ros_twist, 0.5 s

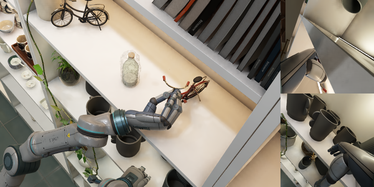R 408 -122 40, 0 0 -100, 100 0 0, 93, tips 15 -10 122, 21 103 119, 4 105 123, -13 105 119, -28 101 98. L 531 -153 463, 94 -5 33, 4 100 3, 0, tips 16 -40 121, 22 -56 122, 4 -51 122, -12 -50 118, -27 -53 107. Camera 95 -308 1098, 50 29 -82, 58 -81 7

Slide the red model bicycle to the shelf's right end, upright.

right_twist: {linear: {x: 0.000, y: 0.000, z: 0.000}, angular: {x: 0.00, y: 0.00, z: 0.00}}
right_gripper: {position: 0.093}
right_thumb: {thumb_x: 0.000, thumb_y: 0.000, thumb_z: 0.000}
right_index: {index_x: 0.000, index_y: 0.000, index_z: 0.000}
right_middle: {middle_x: 0.000, middle_y: 0.000, middle_z: 0.000}
right_ring: {ring_x: 0.000, ring_y: 0.000, ring_z: 0.000}
right_little: {little_x: 0.000, little_y: 0.000, little_z: 0.000}
left_twist: {linear: {x: 0.004, y: -0.018, z: 0.001}, angular: {x: -0.14, y: 0.03, z: 0.03}}
left_gripper: {position: 0.000}
left_thumb: {thumb_x: 0.002, thumb_y: -0.002, thumb_z: -0.001}
left_index: {index_x: 0.000, index_y: 0.000, index_z: 0.000}
left_middle: {middle_x: 0.000, middle_y: 0.000, middle_z: 0.000}
left_ring: {ring_x: 0.000, ring_y: 0.000, ring_z: 0.000}
left_little: {little_x: 0.000, little_y: 0.000, little_z: 0.000}
